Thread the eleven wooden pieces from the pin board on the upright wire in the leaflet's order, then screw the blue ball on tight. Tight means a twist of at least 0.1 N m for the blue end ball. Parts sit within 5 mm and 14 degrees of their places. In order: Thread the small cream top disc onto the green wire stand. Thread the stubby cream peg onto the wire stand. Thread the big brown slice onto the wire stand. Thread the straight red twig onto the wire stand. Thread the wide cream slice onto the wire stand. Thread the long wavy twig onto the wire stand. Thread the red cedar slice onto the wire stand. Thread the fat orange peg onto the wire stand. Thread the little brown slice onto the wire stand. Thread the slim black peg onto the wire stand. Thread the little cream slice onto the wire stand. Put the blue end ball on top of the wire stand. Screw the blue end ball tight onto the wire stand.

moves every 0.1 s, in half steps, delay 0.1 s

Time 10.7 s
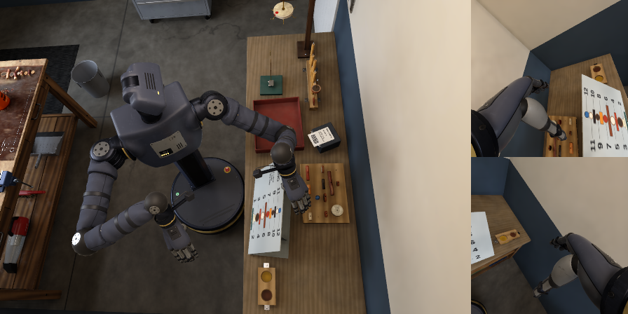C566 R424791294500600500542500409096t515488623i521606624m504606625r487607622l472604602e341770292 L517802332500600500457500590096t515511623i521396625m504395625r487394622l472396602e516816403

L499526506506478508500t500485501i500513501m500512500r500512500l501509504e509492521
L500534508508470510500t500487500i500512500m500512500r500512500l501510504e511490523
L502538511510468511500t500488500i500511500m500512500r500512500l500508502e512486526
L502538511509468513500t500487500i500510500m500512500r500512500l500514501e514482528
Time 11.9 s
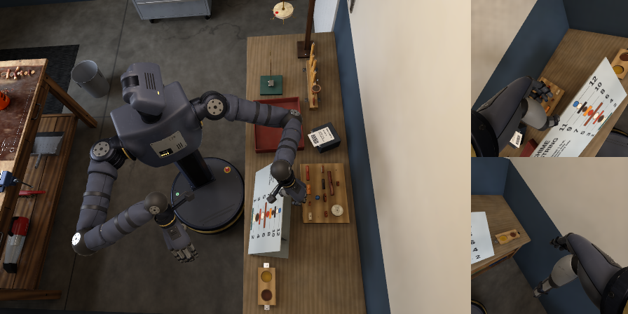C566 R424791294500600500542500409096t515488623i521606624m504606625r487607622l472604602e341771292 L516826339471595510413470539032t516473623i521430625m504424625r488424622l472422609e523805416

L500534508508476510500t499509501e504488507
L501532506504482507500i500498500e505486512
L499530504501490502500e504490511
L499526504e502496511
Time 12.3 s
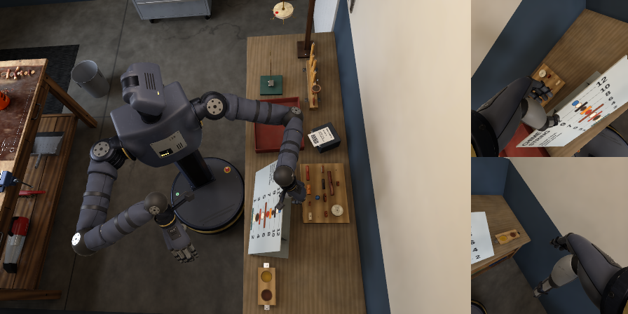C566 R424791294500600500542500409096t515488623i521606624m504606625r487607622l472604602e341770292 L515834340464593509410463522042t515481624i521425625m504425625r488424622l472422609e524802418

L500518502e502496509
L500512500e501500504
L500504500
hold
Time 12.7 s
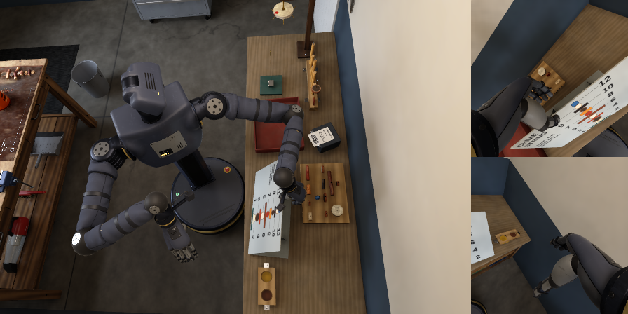C566 R424791294500600500542500409096t515488623i521606624m504606625r487607622l472604602e341771292 L516837340464593509410463522042t515482624i521424625m504425625r488424622l472422609e524802419

hold
L489518502t500495500i500505500m500505500r500505500l500505500
L481536504
L477544503500498500500t500495500i500505500m500505500r500505500l500505500
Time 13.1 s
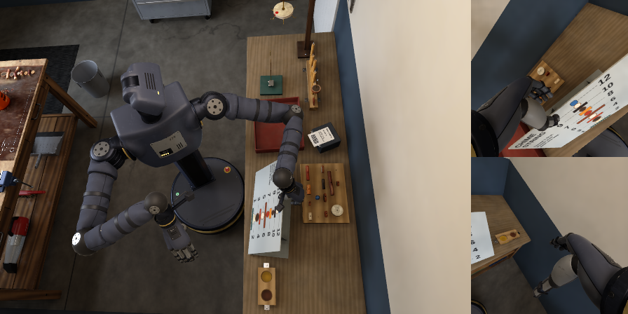C566 R424791294500600500542500409096t515488623i521606624m504606625r487607622l472604602e341771292 L513841341464593509410463522035t515478624i521428625m504429625r488428622l472426609e524804420

L477544503t501493499i500503500m500501500
L477540503t500499500i500501500m500501500
L481534502t501492498i500505499m500503499
L489518502t500502500i500500501m500501500
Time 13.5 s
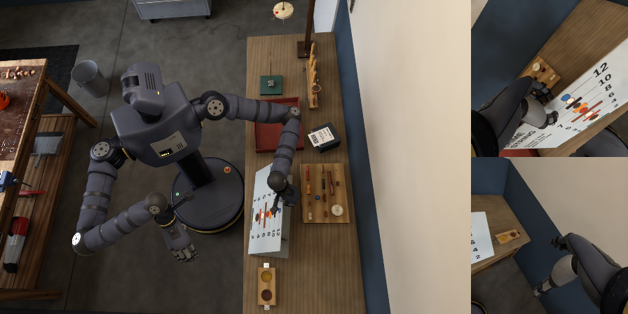C566 R424791294500600500542500409096t515488623i521606624m504606625r487607622l472604602e341771292 L509850341464593508410463521026t515473624i521432625m504431625r488430622l472428609e523807421

Li500499500
L500500500
Lt500499501i500506500m500503500r500504500l500504500
Lt500497501i500504500m500505500r500505500l500505500
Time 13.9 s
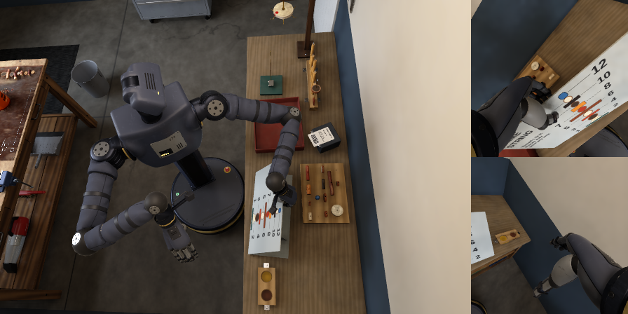C566 R424791294500600500542500409096t515488623i521606624m504606625r487607622l472604602e341771292 L508851341464593508410463521028t515475624i521433625m504432625r488431622l472429609e522808421

Lt500496500i500505500r500505500l500505500
Lt500495500i500506500m500505500r500505500l500505500
Lt500495500i500505500m500505500r500505500l500505500
Li500506500m500505500r500505500l500505500
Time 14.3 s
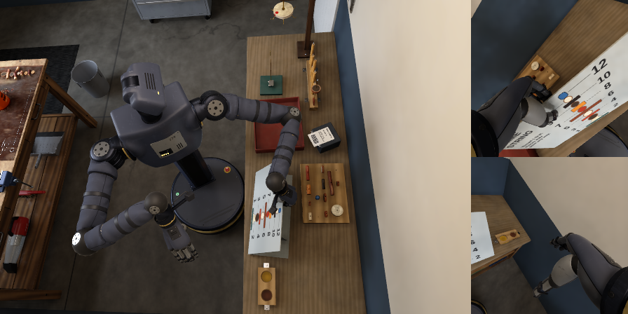C566 R424791294500600500542500409096t515488623i521606624m504606625r487607622l472604602e341771292 L508851341464593508410463521015t515469624i521440626m504439625r488438622l472436609e522808421

Lt500496500i500506500m500505500r500505500l500505500
Lt499495500i500506500m500505500r500505500l500505500
Lt499495500i500506500m500505500r500505500l501505500
Lt500495500m500505500r500505500l501505500
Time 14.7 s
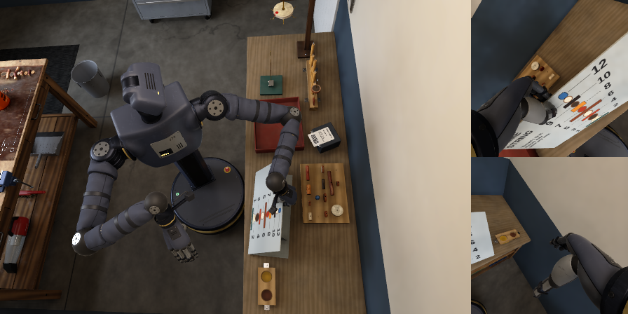C566 R424791294500600500542500409096t515488623i521606624m504606625r487607622l472604602e341771292 L508851341464593508410463521003t515464625i521447626m504445625r488445622l472443609e522808421

Lt500499500m499500500r500506500l500506500
Lt501487495i499508496m500502498r500506500l500506500
Lt503475489i499514493m500504497
Lt504468483i498518490m501507496r501505497
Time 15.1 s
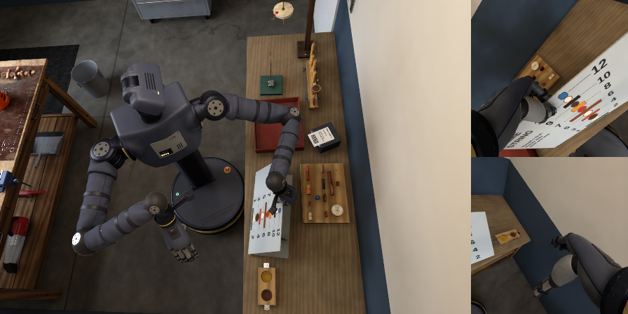C566 R424791294500600500542500409096t515488623i521606624m504606625r487607622l472604602e341771292 L508851341464593508410463521000t515461624i522448626m504448624r487450623l472450610e522808421

Lt504470485i498519491r501507497l501502499
L498498500i496520491
L487492501i497520491m500506497r501506497
L474484504r502507497
L466480504
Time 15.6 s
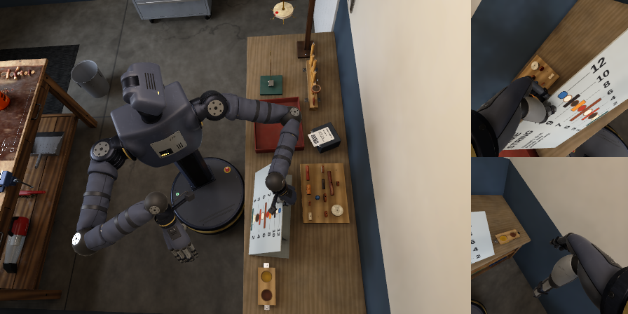C566 R424791294500600500542500409096t515488623i521606624m504606625r487607622l472604602e341771292 L506850342464593508410463521000t516460624i522448626m504449623r487451622l472450609e522808420

L462474505
L466462504e504486482
L477454501e510470482
L494450492500496502500e511466480
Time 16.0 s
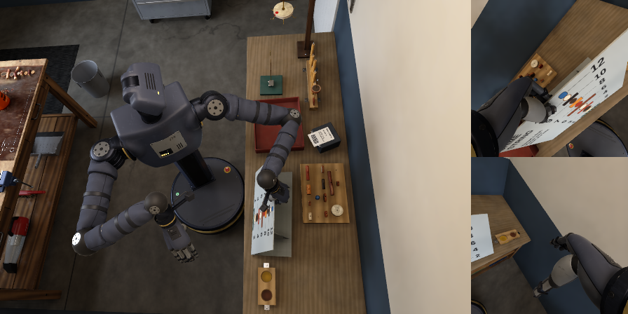C566 R424791294500600500542500409096t515488623i521606624m504606625r487607622l472604602e341770292 L499843342464593508409463521000t516461624i522448626m504449623r488453622l473451609e523805417

L508452483501492502500e510466476
L522470468502482500500e506470466
L531488454500472500500t502470485m501504498e503474462
L536496445500468500500e502470457
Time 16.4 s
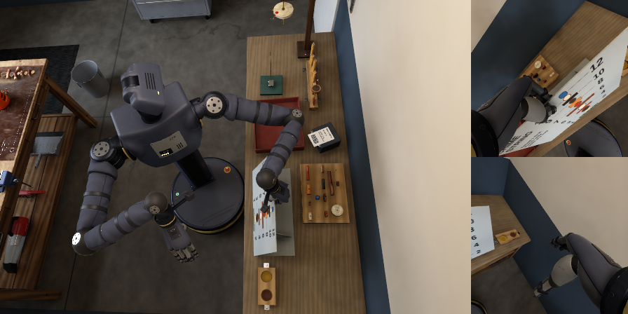C566 R424791294500600500542500409096t515488623i521606624m504606625r487607622l472604602e341770292 L502836337463593505408463511000t516461624i522448626m504450623r488453622l473451609e525798410

L538496443500466500500e499468452
L538496443500466500500e497468452
L536498445500466500500e493480453
L536498445498466500500e487492450
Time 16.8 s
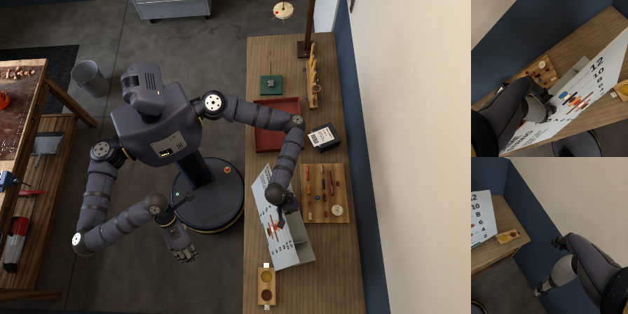C566 R424791294500600500542500409096t515488623i521606624m504606625r487607622l472604602e341771292 L510835324463593495408462487000t516461624i522448626m505450623r488453622l473451609e524792399

L538498443498466500500
L538496443500468500500
L536498443500468500500
L536498445498466500500
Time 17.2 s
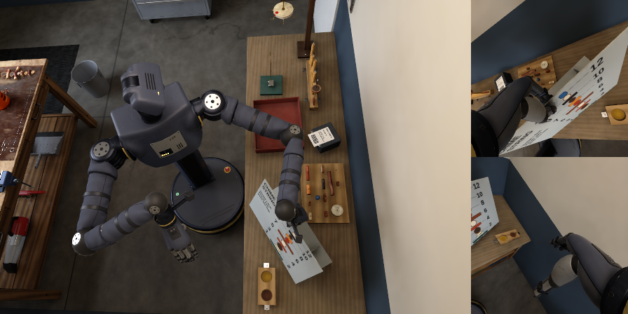C566 R424791294500600500542500409096t515488623i521606624m504606625r487607622l472604602e341771292 L519835311465593486415462464000t516461624i522448626m505450623r488453622l473451609e519792386

L536498445499466498500
L533496446499468498500
L530498450500470500500
L526502461500474500500
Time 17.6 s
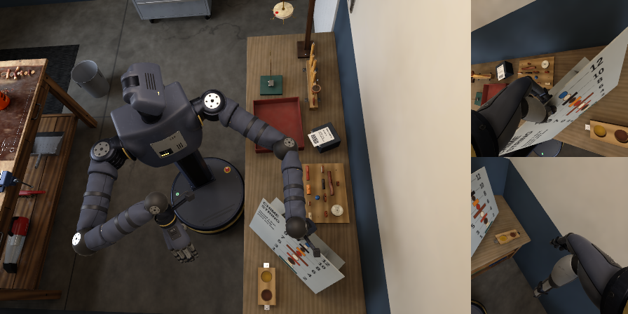C566 R424791294500600500542500409096t515488623i521606624m504606625r487607622l472604602e341771292 L527835298470593478426462444000t516461624i522448626m505450623r488453622l473451609e511789372

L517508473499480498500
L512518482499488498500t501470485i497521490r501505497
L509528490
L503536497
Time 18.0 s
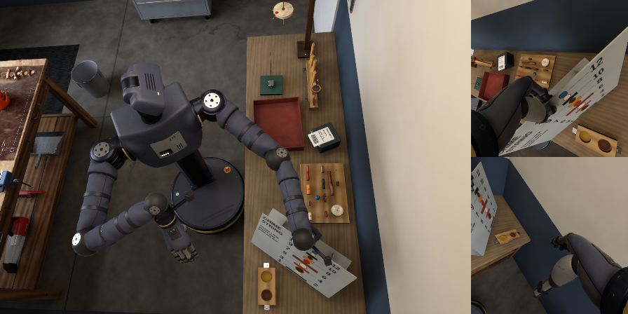C566 R424791294500600500542500409096t515488623i521606624m504606625r487607622l472604602e341771292 L531839292473593474434463435000t516461624i522448626m505450623r488453622l473451609e505789365

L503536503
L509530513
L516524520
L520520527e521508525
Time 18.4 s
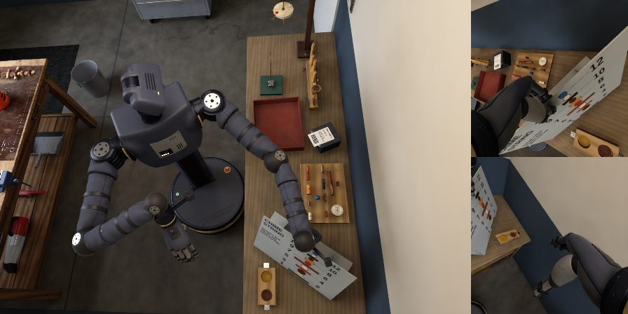C566 R424791293500600500542500409096t515488623i521606624m504606625r487607622l472604602e341771292 L532847293474593474434463435000t516461624i521448626m505449623r488452622l473451609e506793368

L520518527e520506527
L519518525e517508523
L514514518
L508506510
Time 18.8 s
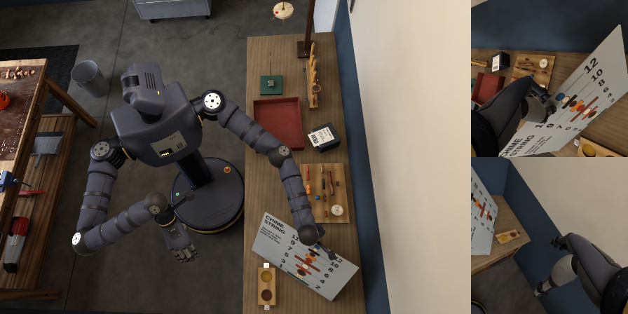C566 R424791294500600500542500409096t515488623i521606624m504606625r487607622l472604602e341771292 L537851299473593473434462435000t516460624i521448626m505449623r488453621l473451609e510794373

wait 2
Lt500471485m500504498
Lt500478490i498517493m500503499r501503498
Lt500492498i499506498m500501500r500501499
Lt500501500i500499500m500499500r500499500l500499500
Lt500502500i500498500m500498500r500498500l500498500
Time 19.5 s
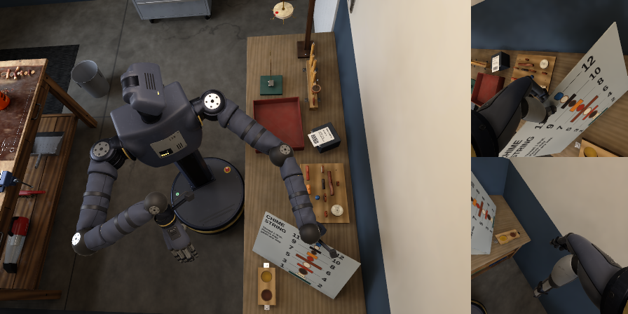C566 R424791294500600500542500409096t515488623i521606624m504606625r487607622l472604602e341771292 L537851299473593474434463435000t516462624i521447626m505449624r488453621l473451609e510794373

Lt500502500i500496500m500496500r500497500l500496500
Lt500503500i500496500m500495500r500495500l499495500
Lt499512500i500485500m500487501r500483501l499486501
Lt499521499i500483499m500482501r500480501l499481501
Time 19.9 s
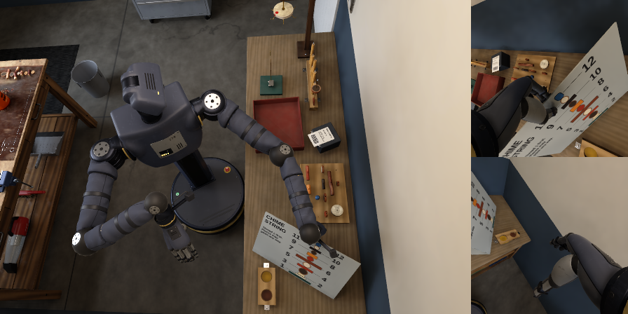C566 R424791294500600500542500409096t515488623i521606624m504606625r487607622l472604602e341771292 L538851300473593474434463435008t516466624i521442626m505444624r488448621l473446609e510794373

Lt499514500i500486499m500485501r500486500
L499500498t499506500r500489500l500488500
Lm500497500l500493500
R498500500 Lt500499500
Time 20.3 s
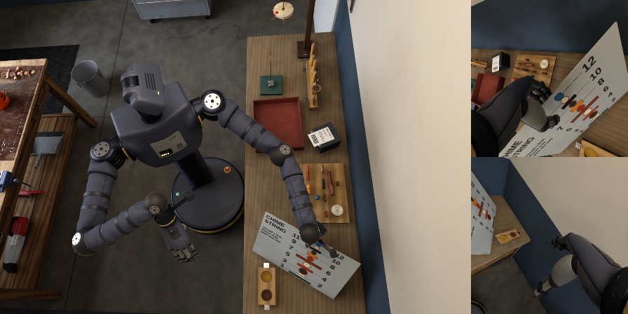C566 R424791294500600500542500409096t515488623i521606624m504606625r487607622l472604602e341771292 L537851299473593474434463435040t515482624i521426625m504427625r488427622l472426610e510794373

hold
hold
L500496502
L504484507
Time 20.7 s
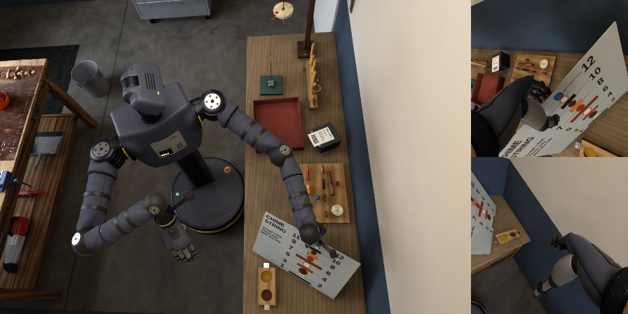C566 R423791294500600500542500409096t515488623i521606624m504606625r487607622l472604602e341771292 L537851299473593474434463435040t515481624i521426625m504426625r488425622l472424610e510794373

R502500500 L511470515
L514458518
L514450518
L509446513
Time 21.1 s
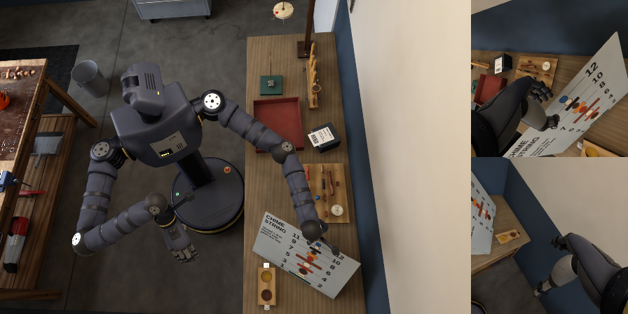C566 R424791294500600500542500409096t515488623i521606624m504606625r487607622l472604602e341771292 L540844302474593474434463435040t515481624i521426625m504426625r488425622l472424610e513791376

L504450507
L501462502
L500476500
L500484500
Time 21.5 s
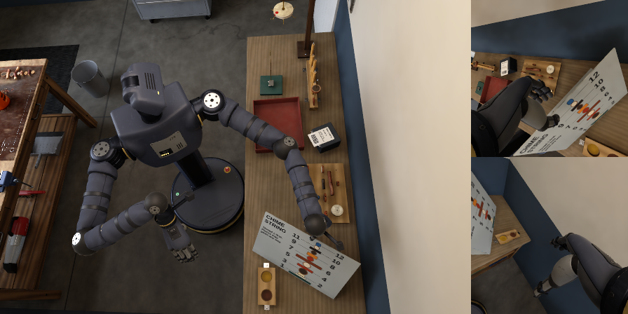C566 R424791294500600500542500409096t515488623i521606624m504606625r487607622l472604602e341771292 L541834304474593474434463435040t515481624i521426625m504426625r488425622l472424610e514788377

L500490500
hold
hold
hold
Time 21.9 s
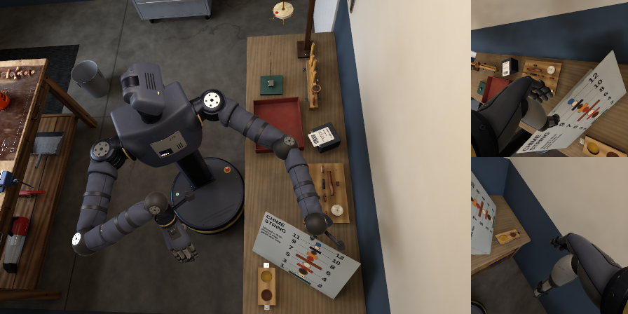C566 R424791294500600500542500409096t515488623i521606624m504606625r487607622l472604602e341771292 L541832304473593474434463435040t515481624i521426625m504426625r488425622l472424610e514787377

hold
hold
L498500500
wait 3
Lt500501500i500498500
Lt500507502i499491502m500509496r500506498l501501500
Lt500518501i497480501m500522480r500520487l503515496
Lt500526499i495475498m501528461r501531468l506533481
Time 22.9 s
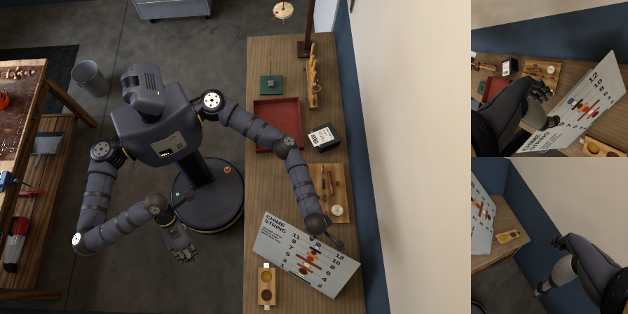C566 R424791294500600500542500409096t515488623i521606624m504606625r487607622l472604602e341771292 L541832304473593474434463435048t515489626i520414627m504438617r488435617l474429609e514787377

Lt500523497i495480496m502518458r502526455l505533463
Lm501506474r502513465l504519459
Li499496499r501503483l501504472
Lm500500497
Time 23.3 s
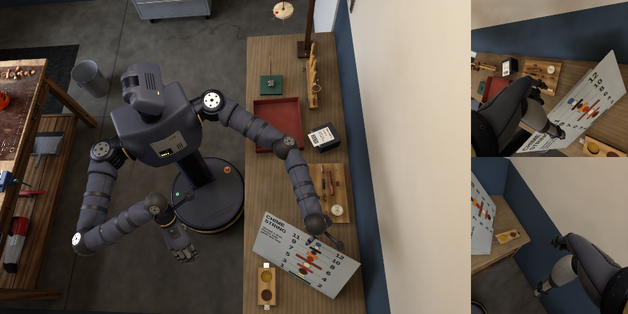C566 R424791294500600500542500409096t515488623i521606624m504606625r487607622l472604602e341771292 L541832304473593474434463435071t515512623i515394623m506456576r490461571l479462564e514787377

Lr500500498l500499497
Lt500498501i500503501r500499495l500500499
L510498502499504498500t500485502i500515502l500500499
L527498506497510495500t501490502i500509502
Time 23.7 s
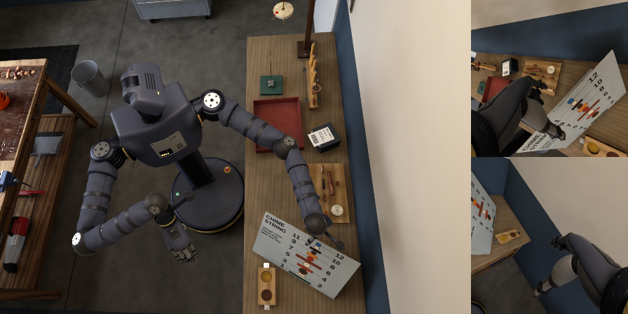C566 R424791293500600500542500409096t515488623i521606624m504606625r487607622l472604602e341771292 L542832304474593474433463436064t515507624i515400625m506456574r490460567l479461560e515787377

L550502516494516492500t501482502i500516503m500500497r500500497l500499498
L569512529491524487500t500498500i500504500m500501500r500499500l500499500e528502548
L571522537489528485500t500500499i500500499m500500501r500500501l500500501e533508561
L563530540489530485500t500502499r500500501e530512571
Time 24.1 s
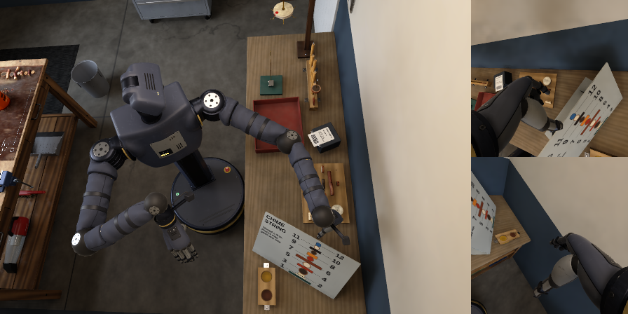C566 R424791293500600500542500409096t515488623i521606624m504606625r487607622l472604602e341770292 L555835309477593472420466451049t515497625i515410626m506457574r490460566l479461559e520788386

L552538541489530485500t500499499i500501499
L547546544489530485500t500495500i500505500
L544552548489530485500t501481500i501520500m500500497r500500497l500500498
L543556553487530485500t500494500i500506500m500500499r500500499l500500499
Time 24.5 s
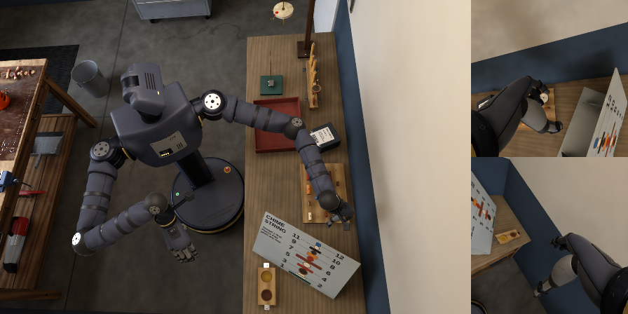C566 R424791293500600500542500409096t515488623i521606624m504606625r487607622l472604602e341771292 L566845319481593470408472474039t516490625i516417626m506456574r490460565l478461559e525792403

L539560552487530485500t499505499i499494499m500500501r500500501l501500500
L535560551489530485500
L529562552489528485500i500494500l500500501
R498500500 L524566553489528485500t500502500
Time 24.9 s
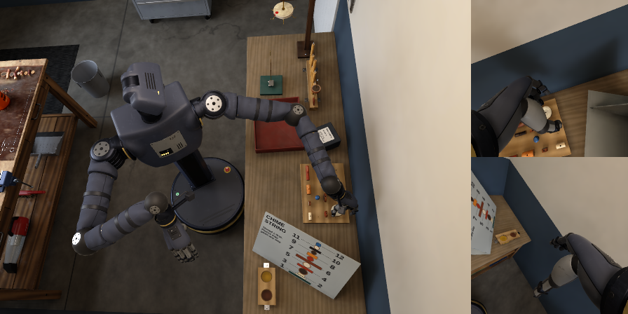C566 R424791294500600500542500409096t515488623i521606624m504606625r487607622l472604602e341771292 L574859330484593466402482498046t515494624i515411625m506456575r490460566l479461559e526795420

L518572554489528487500
L513576557489528487500
L507578555489528485500
L502574546489528485500
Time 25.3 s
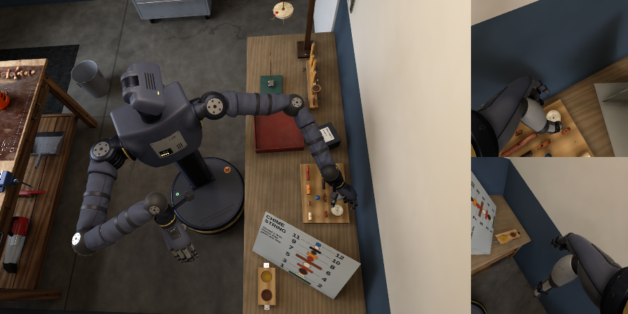C566 R424791294500600500542500409096t515488623i521606624m504606625r487607622l472604602e341771292 L578875342486592462402494521046t515495624i515411626m506456575r490460566l478461560e525798431

L498568533492522490500e493514511
L499560522495512495500e495518495
L500546510e494520490
L499534504e494518490
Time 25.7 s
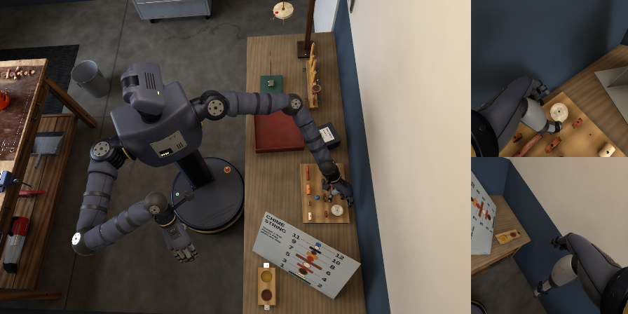C566 R424791294500600500542500409096t515488623i521606624m504606625r487607622l472604602e341770292 L577889347486591460405500532046t515495624i515411626m506456575r490460566l478461560e524802431

L500522502e498512489
L500512500
L500506500
hold
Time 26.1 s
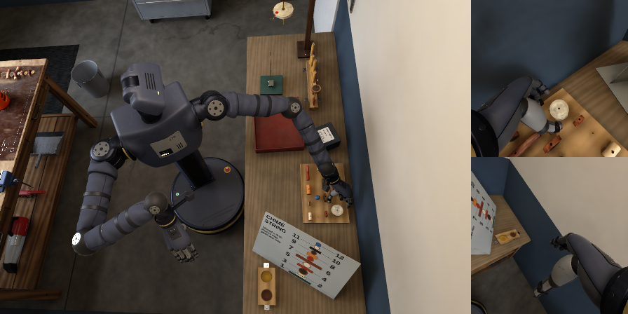C566 R424791294500600500542500409096t515488623i521606624m504606625r487607622l472604602e341771292 L577892348486591460405500532046t515495624i515411626m506456575r490460566l478461560e524804429

L500500500
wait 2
Le497508505
Le491518510
Le489522512
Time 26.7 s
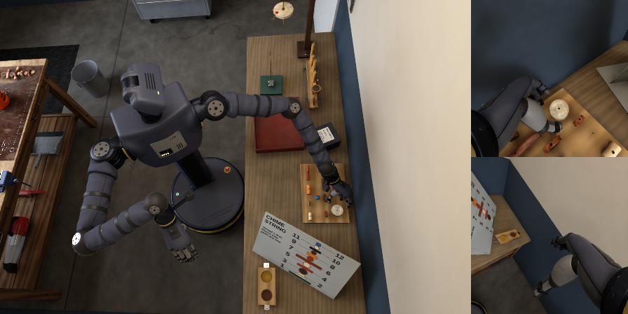C566 R424791294500600500542500409096t515488623i521606624m504606625r487607622l472604602e341771292 L577892347486591460405500532046t515495624i515411626m506456575r490460566l478461560e523806431

Le489524512
Le487528511
Le485530511
Le484530508
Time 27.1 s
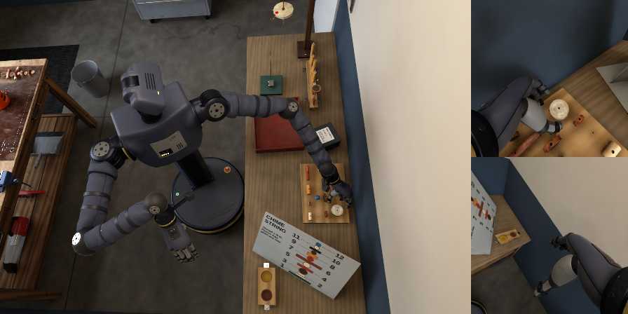C566 R424791294500600500542500409096t515488623i521606624m504606625r487607622l472604602e341771292 L577892347486591460405500532046t515495624i515411626m506456575r490460566l478461560e520812433

Le482532508
Le480534506
Le479536503
Le475538500
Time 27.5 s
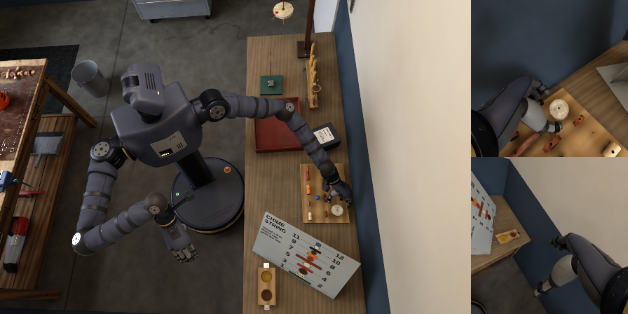C566 R424791294500600500542500409096t515488623i521606624m504606625r487607622l472604602e341771292 L577892347486591460405499532046t515495624i515411626m506456575r490460566l478461560e516819434

Le474540498
Le472540495
Le469542491
Le468542486
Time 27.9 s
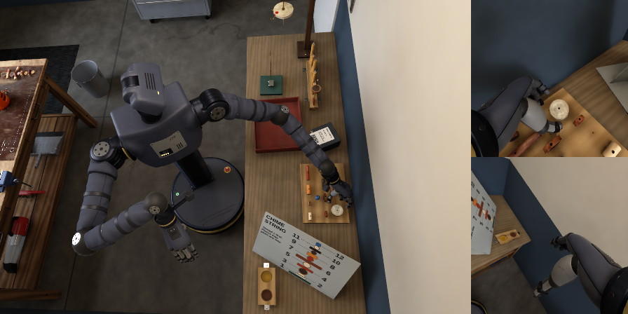C566 R424791294500600500542500409096t515488623i521606624m504606625r487607622l472604602e341771292 L577892348486591460405499532046t515495624i515411626m506456575r490460566l478461560e509828433

Le467540482
Le466540478
Le466538471
Le465536467
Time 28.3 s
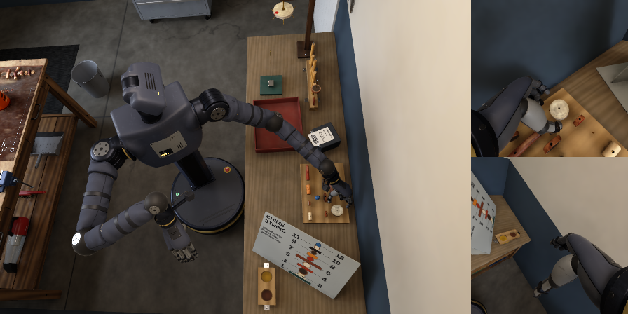C566 R424791294500600500542500409096t515488623i521606624m504606625r487607622l472604602e341771292 L577892348486591460405499532046t515495624i515411626m506456575r490460566l478461560e502837428

L500498498e466532463
Le467528459
L500500500500500498500e466524455
Le469518456
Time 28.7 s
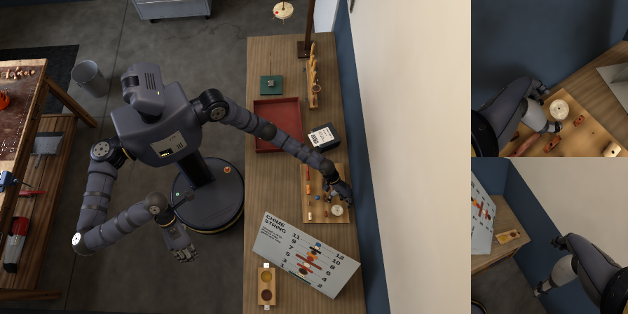C566 R424791294500600500542500409096t515488623i521606624m504606625r487607622l472604602e341770292 L578892348486590460405500532046t515495624i515411626m506456575r490460566l478461560e495843419

hold
hold
hold
L499512494
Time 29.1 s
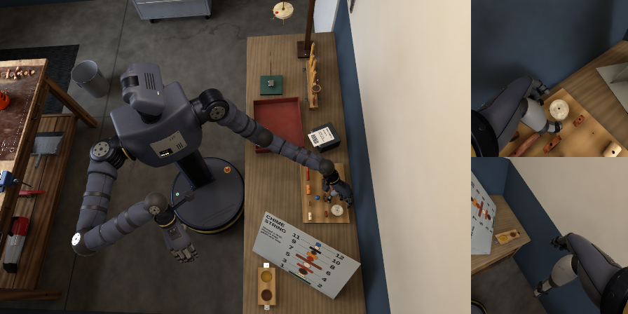C566 R424791294500600500542500409096t515488623i521606624m504606625r487607622l472604602e341770292 L577892347487591460405500532046t515495624i515411626m506456575r490460566l478461560e493844416

L499526485
L500536482
L502536482
L501534488
